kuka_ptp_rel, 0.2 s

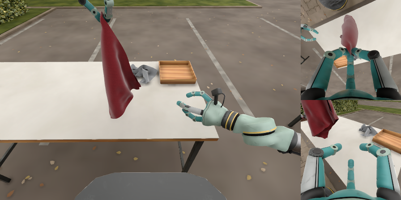R joints 51 66 -71 135 18 -29 -173, 483 -135 1001, 68 68 -25, 52 -70 -49, 52, tips 0 -34 146, 29 17 146, -29 17 146. L joints 130 12 -107 49 -110 141 83, 548 128 1282, 0 0 -100, -18 98 0, 0, tips 0 10 145, 7 -5 144, -4 -4 144. Torso joints 360. Base. Head 0 45. Camera 107 -1 1397, 71 0 -71, 0 -100 0

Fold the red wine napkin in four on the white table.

R: GRIP(52.3)
L: PTP_REL {A1 0.28, A2 -0.24, A3 -0.83, A4 -0.45, A5 0.69, A6 -0.16, A7 -6.21}
L: GRIP(0.0)
